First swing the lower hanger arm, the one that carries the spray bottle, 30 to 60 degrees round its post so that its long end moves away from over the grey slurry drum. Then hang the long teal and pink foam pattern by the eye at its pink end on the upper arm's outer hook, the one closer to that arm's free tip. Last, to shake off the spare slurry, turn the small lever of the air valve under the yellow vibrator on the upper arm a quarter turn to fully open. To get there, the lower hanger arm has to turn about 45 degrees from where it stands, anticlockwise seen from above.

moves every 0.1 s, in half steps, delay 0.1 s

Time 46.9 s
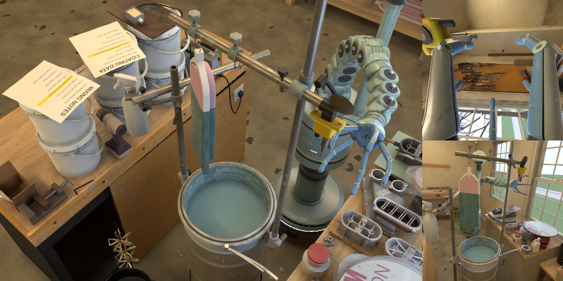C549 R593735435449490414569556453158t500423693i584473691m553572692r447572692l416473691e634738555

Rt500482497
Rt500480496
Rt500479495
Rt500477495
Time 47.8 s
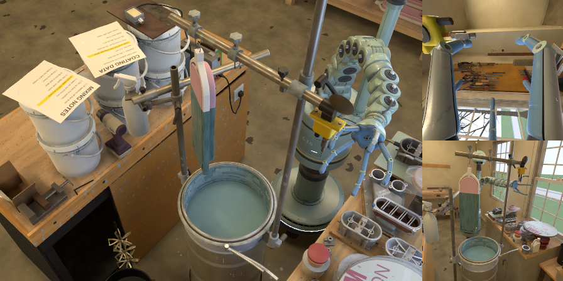C549 R593735434450491414569556454162t500417692i584473691m553572692r447572692l416473691e634738554

R496496497t500473493
R504496499t500475493
R516494514t500478493
R528496534t500483494
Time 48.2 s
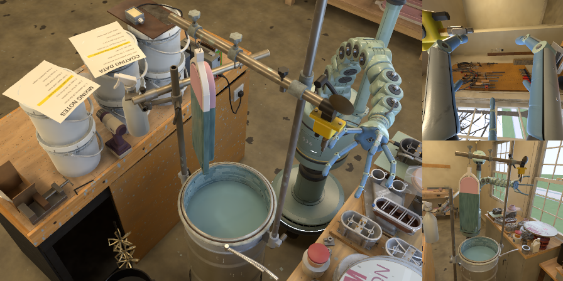C549 R596736434449492414570555453172t500402690i584473691m553572692r447572692l416473691e637738554

R539500556t500489496
R549506565t500513504
R549508567t500519506
R544504565t500517505e526488560
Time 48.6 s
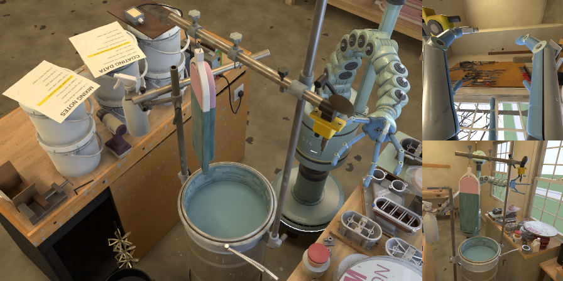C549 R606736448449491414570553453169t500406690i584473691m553572692r447572692l416473691e644736566

R534506547e516490545
R522500533e510492530
R510504516t500501500
hold
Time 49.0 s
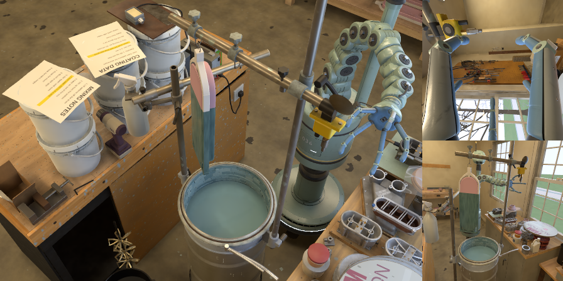C549 R610737454449491414570553453166t500411691i584473691m553572692r447572692l416473691e647735573

hold
hold
hold
hold
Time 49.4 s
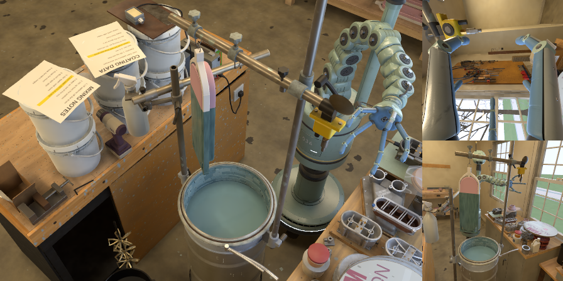C549 R610737454449491414570553453166t500411691i584473691m553572692r447572692l416473691e647735573

hold
hold
R500500500
hold
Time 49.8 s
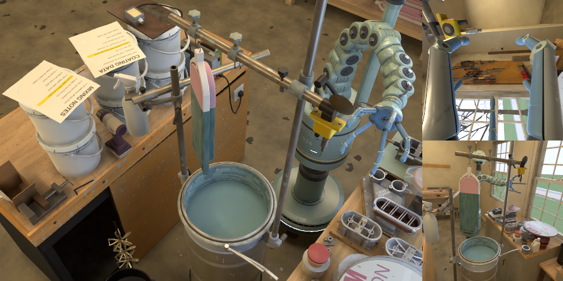C549 R610737454449491414570553453166t500411691i584473691m553572692r447572692l416473691e647734573

hold
hold
hold
hold
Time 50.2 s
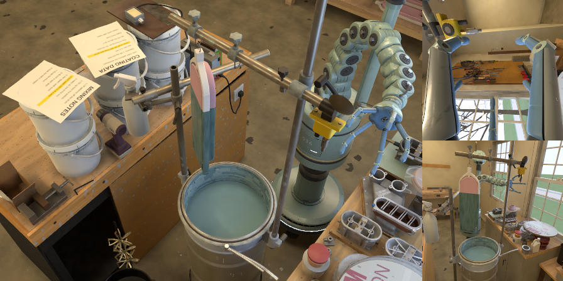C549 R610737454449491414570553453166t500411691i584473691m553572692r447572692l416473691e647734573

done
